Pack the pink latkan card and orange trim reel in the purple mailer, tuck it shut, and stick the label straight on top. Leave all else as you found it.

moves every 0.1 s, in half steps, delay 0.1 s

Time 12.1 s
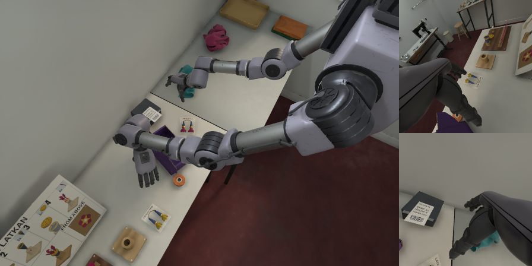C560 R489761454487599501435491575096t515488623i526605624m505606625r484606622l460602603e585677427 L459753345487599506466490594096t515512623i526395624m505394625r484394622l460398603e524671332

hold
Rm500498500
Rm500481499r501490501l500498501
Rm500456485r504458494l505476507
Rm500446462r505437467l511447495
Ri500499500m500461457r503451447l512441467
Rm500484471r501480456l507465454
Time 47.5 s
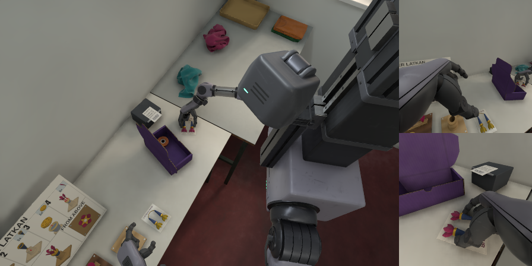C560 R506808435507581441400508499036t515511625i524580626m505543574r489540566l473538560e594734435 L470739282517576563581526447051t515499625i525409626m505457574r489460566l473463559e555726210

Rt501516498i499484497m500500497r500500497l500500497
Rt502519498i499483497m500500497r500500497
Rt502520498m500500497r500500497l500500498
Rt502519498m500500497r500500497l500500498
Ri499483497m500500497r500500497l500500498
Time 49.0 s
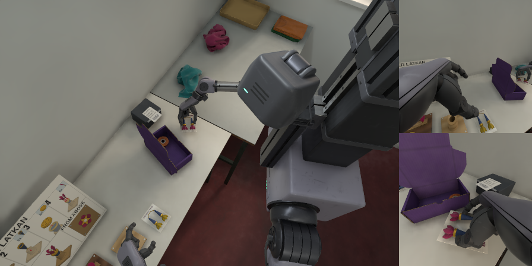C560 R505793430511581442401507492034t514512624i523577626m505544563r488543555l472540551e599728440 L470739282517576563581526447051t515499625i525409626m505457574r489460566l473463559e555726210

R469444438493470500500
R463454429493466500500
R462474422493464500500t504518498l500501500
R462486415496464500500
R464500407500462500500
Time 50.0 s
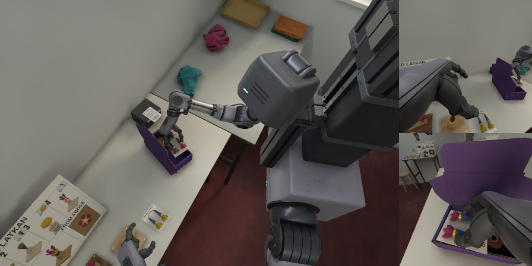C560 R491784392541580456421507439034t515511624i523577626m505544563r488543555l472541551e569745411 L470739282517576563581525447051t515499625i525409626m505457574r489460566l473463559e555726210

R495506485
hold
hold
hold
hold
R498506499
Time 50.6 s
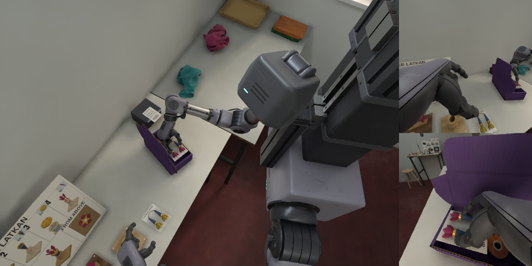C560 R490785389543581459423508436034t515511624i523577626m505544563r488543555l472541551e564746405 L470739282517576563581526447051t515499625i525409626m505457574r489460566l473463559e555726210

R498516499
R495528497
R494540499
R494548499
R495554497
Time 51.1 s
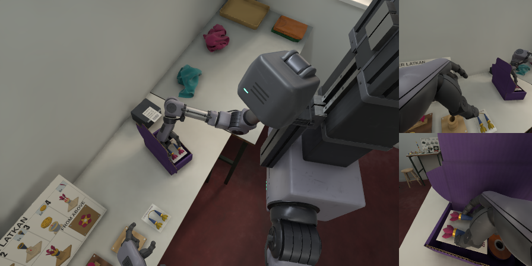C560 R489792389543581459423508436034t515511624i523577626m505544563r488543555l472541551e563747404 L470739282517576563581526447051t515499625i525409626m505457574r489460566l473463559e555726210

R495556497
R497552498
R498542499
R500532500
R500520500
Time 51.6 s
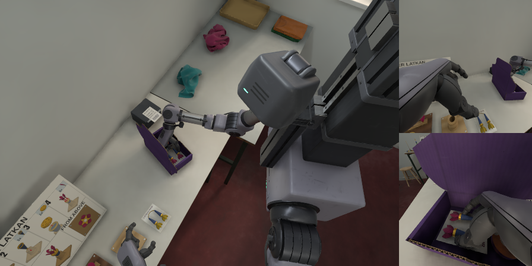C560 R488804388543580459423508436034t515511624i523577626m505544563r488543555l472541551e559746401 L470739282517576563581526447051t515499625i525409626m505457574r489460566l473463559e555726210

R500512500
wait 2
R500500500
hold
Rt503514499i499487498
Rt501505500i500495500
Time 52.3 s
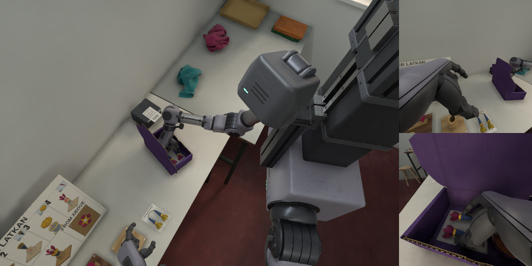C560 R488807388543581459423508436035t515511624i523577626m505544563r488543555l472541551e558746400 L470739282517576563581526447051t515499625i525409626m505457574r489460566l473463559e555726210

Rt500499500i500501500
hold
R500500500500498500500t500499500
Ri500501500
Rt500497500i500503500
Rt500495500i501508500m500499503r500499503l500499502
Rt500496500i500506500m500499507r500497506l501498505
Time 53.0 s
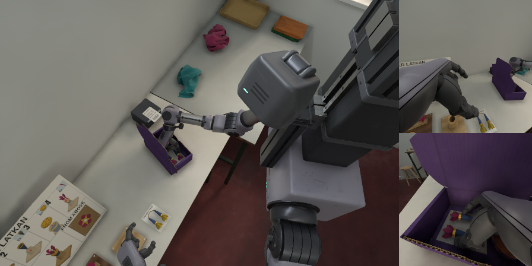C560 R488807388543581459424508436039t515509625i523580626m505544563r488543555l472541551e558746400 L470739282517576563581526447051t515499625i525409626m505457574r489460566l473463559e555726210

Rt500499500m500499508r500497507l501498506
Rt500501500m500500506r500499506l500498505
Rt500502500m500500504r500500504l500499503
Rm500500503r500500503
Rl500500501
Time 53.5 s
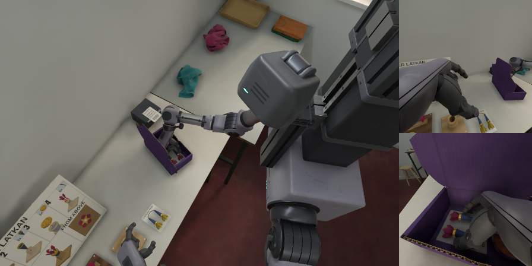C560 R488807388543581459424508436044t515506625i524586626m505543572r489540564l473538558e558746400 L470739282517576563581526447051t515499625i525409626m505457574r489460566l473463559e555726210

hold
R500498500
R500490500
R500476500
R502456501
R502438501
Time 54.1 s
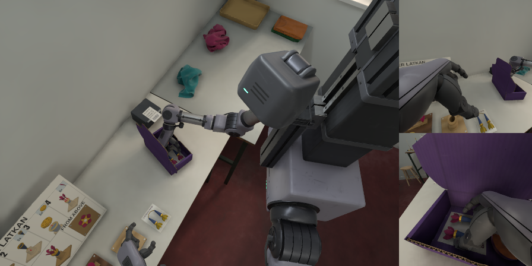C560 R488803388543581459424508436043t515507625i524586626m505543574r489540566l473538559e559746401 L470739282517576563581526447051t515499625i525409626m505457574r489460566l473463559e555726210

R504428505
R506426506
R506442506
R504458505
R503478502
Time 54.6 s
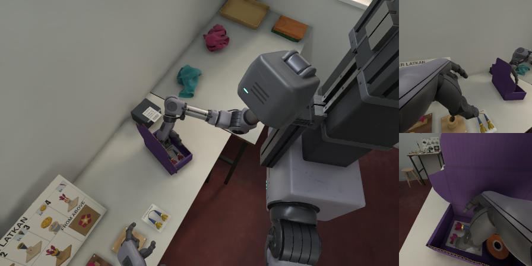C560 R489787389543581460424508436043t515507625i524586626m505543574r489540566l473538559e563746404 L470739282517576563581526447051t515499625i525409626m505457574r489460566l473463559e555726210

hold
hold
hold
R505500507497500501500t500497500i500503500 L502500501
R513498517496500502500t500495500i500505500 L504500500
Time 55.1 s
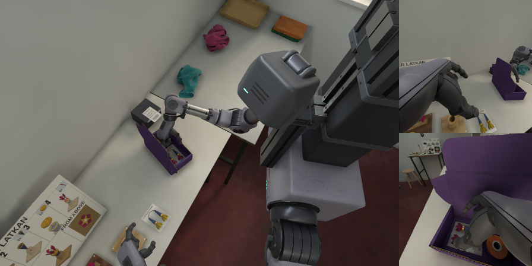C560 R489785389543581459424508436043t515507625i524586626m505543574r489540566l473538559e564746405 L470739282517576563581526447051t515499625i525409626m505457574r489460566l473463559e555726210

R523496528495498501500 L507500500
R529494533494498503500i500503500 L509500501
R532494537494496503500i500501500 L507500500
R532496537494496503500
R524496530494498503500 L503500499
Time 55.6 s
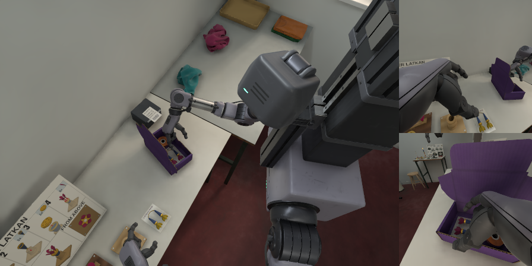C560 R496784397542580457425503434050t515502625i525591626m505543574r489540566l473538559e570745414 L471739282517576563581526447051t515499625i525409626m505457574r489460566l473463559e556724208

R517498522495500501500
hold
R502500504
hold
hold
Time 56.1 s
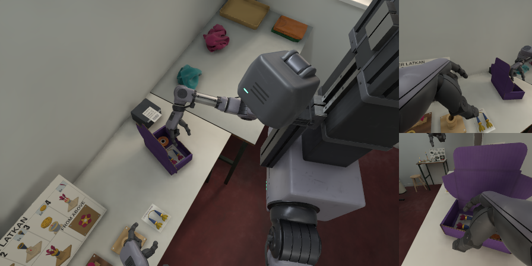C560 R499783401541579454425500433051t515502625i525591626m505543574r489540566l473538559e574742420 L472738282517576563581526447051t515499625i525409626m505457574r489460566l473463559e557724208

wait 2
Rt500499500i500501500m500500501
Rt500496500i500505500m500501512r500499505l500500501
Rt500492500i501509500m500511532r500502526l501497514
Rt501489499i501511499m500540546r498529551l499510539
Rt501491498m500559535r496557547l492543546
Ri500504499m500549515r495556525l487563526
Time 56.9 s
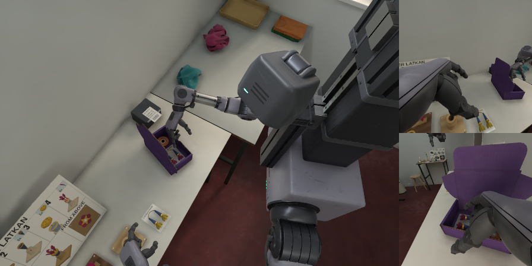C560 R499783401541579454425500433071t515493624i525601626m505556610r489544598l474535579e574742420 L472738282517576563581526447051t515499625i525409626m505457574r489460566l473463559e557724208

Rm500522501r497531505l490547504
Rm500508500r499514498l495524494
Rt500499500m500503500r499509498
Rl499504498
hold
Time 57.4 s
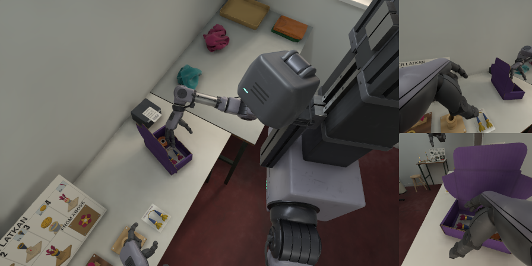C560 R499783401541579454425500433096t515488623i526605625m505606626r484603622l461601604e574742420 L472738282517576563581526447051t515499625i525409626m505457574r489460566l473463559e557724208

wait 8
Rt500508502i500498501m500498500r500497500l500498501
R501502498t500511502i499495501m500495500r501494500l501496502
R503504499t500513501i499492501m500492500r501491500l501494503
R503506499t500511500i499491500m500490500r501490500l502493503
R501508498t500510500i499490500m500489500r501490500l502492503
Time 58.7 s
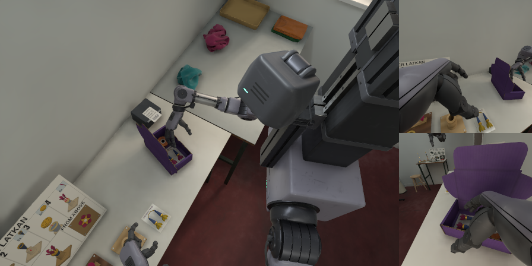C560 R499784401541579454425500433087t515499625i525599626m505601625r484600621l462596606e574743420 L472738282517576563581526447051t515499625i525409626m505457574r489460566l473463559e557724208

R502508497t500510500i499490500m500489500r501490500l502491502
R502508497t500511500i499490500m500489500r501490500l502491501
R501508498t500511500i499490500m500490500r501490500l502491500
R501508498t500503500i499490500m500490500r501489500l502491500
R501506498t500502500i500496500m500495500r500495500l501496500
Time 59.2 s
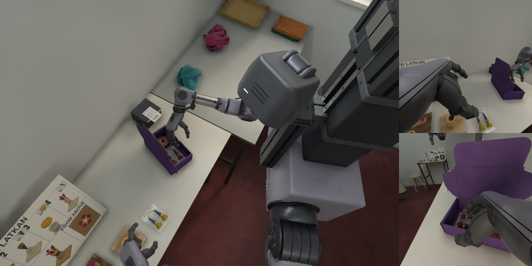C560 R500786400541579454425500433053t515515625i524583626m505583625r486583621l465581610e574743419 L472738282517576563581526447051t515499625i525409626m505457574r489460566l473463559e557724208

R504508498t500502500i500495500m500495500r500495500l501497500
R501508498t500499500i500499500m500499500
R501508498t500504499i500496499m500498499
R501506498t500501500i500498500m500498500
R503508499t500503500i500497500m500499500
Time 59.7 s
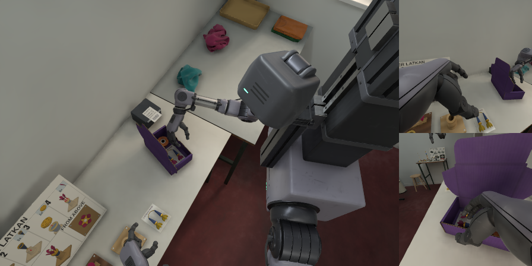C560 R500788400541579454425500433043t515518624i523575625m505576625r487575622l466575610e574743418 L472738282517576563581526447051t515499625i525409626m505457574r489460566l473463559e557724208

R501508498t500509499i500495500m500497500
R501508498t499500500i500501500m500499500
R502510497
R504516498m500501500
R502522497t500498500
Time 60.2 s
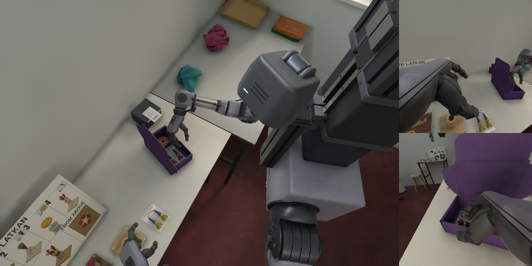C560 R500790399541579454425500433038t515521624i523574626m505574625r487575622l466575610e574744417 L472738282517576563581526447051t515499625i525409626m505457574r489460566l473463559e557724208

R501528498
R501530498
R503526499
R501516498
R500508500
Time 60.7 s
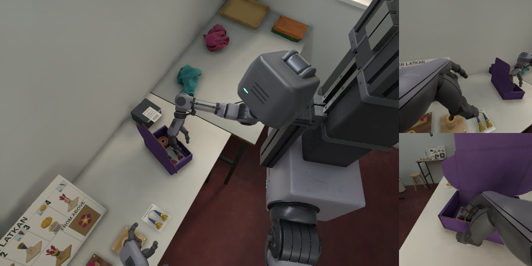C560 R501796399541579454425500433041t515519624i523575626m505574625r487575622l466575610e573745415 L472738282517576563581526447051t515499625i525409626m505457574r489460566l473463559e557724208

hold
R500500500
hold
Rt500502500i500498500m500499500r500498500l500499500
Rt500505500i499494500m500495500r500495500l501496500
hold
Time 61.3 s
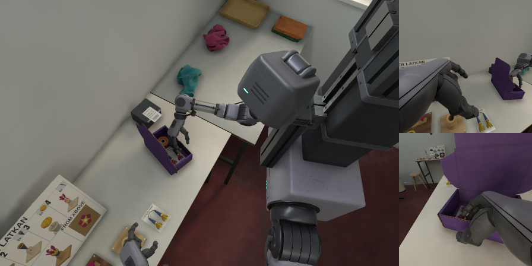C560 R501797399541579454425500433039t515520624i523573626m505574625r487573622l466574610e573745414 L472738282517576563581526447051t515499625i525409626m505457574r489460566l473463559e557724208

Rt500505500i499494500m500495500r500495500l501496500
Rt500504500i499494500m500495500r500495500l501495500
Rt500504500i499494500m500495500r500495500l501495500
Rt500504500i499494500m500495500r500495500l501495500
Rt500504500i499494500m500495500r500495500l501494500
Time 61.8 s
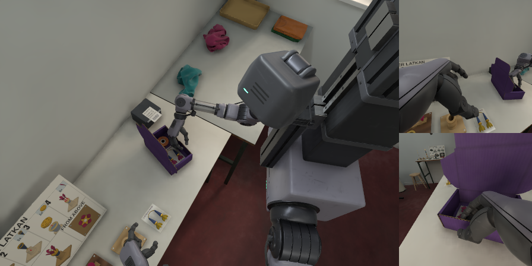C560 R501797399541579454425500433022t515527624i522563626m505565625r488565622l468567610e573745414 L472738282517576563581526447051t515499625i525409626m505457574r489460566l473463559e557724208

Rt500504500i499494500m500495500r500495500l501494500
Rt500504500i499493499m500495500r500495500l501494500
Rt500505500i499493499m500495500r500495500l501494500
Rt500505500m500495500r500495500l501494500
Rt500505500i500501500m500495500r500495500l501494500
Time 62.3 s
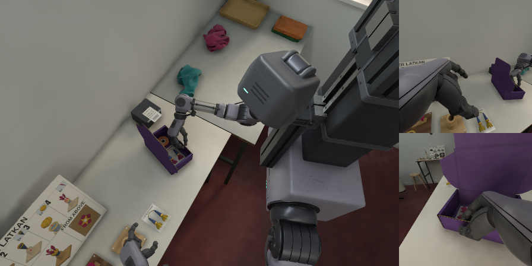C560 R501797398541579454425500433007t515534624i521554625m505557625r488557622l470557610e573745414 L472738282517576563581526447051t515499625i525409626m505457574r489460566l473463559e557724208

Rt500505500i500502500m500495500r500495500
Rt500505500m500496500r500496500
Rt501504498i500497499m500500499r500495500l501497499
Rt501509496i500494498m500499498r500498499
Rt502514495i499492498m500497498r500497498
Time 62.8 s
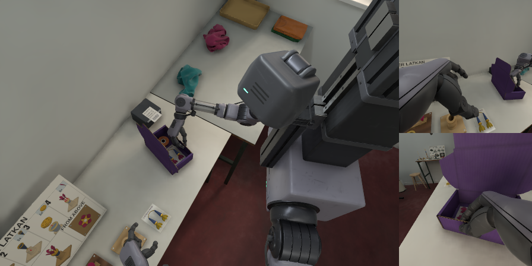C560 R501797399541579454426500433001t515537625i521553625m505553625r489552623l471552609e573745414 L472738282517576563581526447051t515499625i525409626m505457574r489460566l473463559e557724208

Rt501514495r500497498l500499500
Rr500498499
R500500496500504500500i499494497
R500500488500510500500l500499500
R501498478500518500500
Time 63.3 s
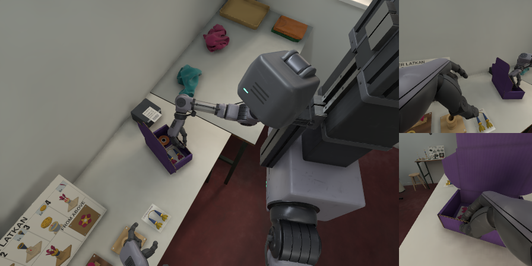C560 R501797398540579454424500435000t515538624i521552625m505552625r489552622l471551609e573745414 L472738282517576563581526447051t515499625i525409626m505457574r489460566l473463559e557724208

R504498470500524500500
R503500463500532500500
R502500457500538500500
R502500453500540500500l500498499
R500500452500540500500
